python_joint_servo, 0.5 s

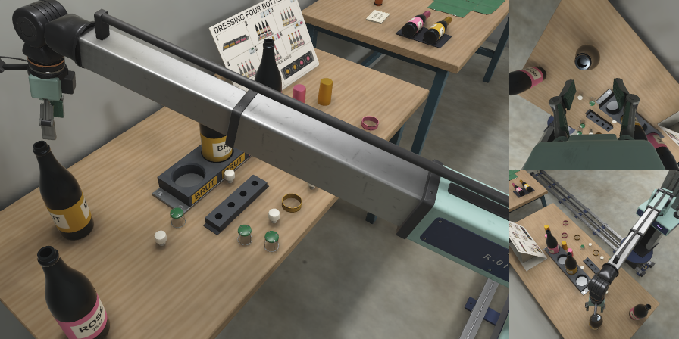R joints -14 102 285 272 6 -91 -29, 1052 271 329, 16 15 -98, 69 -73 0, 64. Torso joints 589. Camera 263 581 911, 44 -56 -70, -78 -62 0
arm.servo_j([-0.241, 1.781, 0.285, 0.272, 0.109, -1.586, -0.503])
arm.gripper.move(0.064)
torso.move(0.589)

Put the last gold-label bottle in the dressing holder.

arm.servo_j([-0.273, 1.774, 0.294, 0.281, 0.128, -1.559, -0.535])
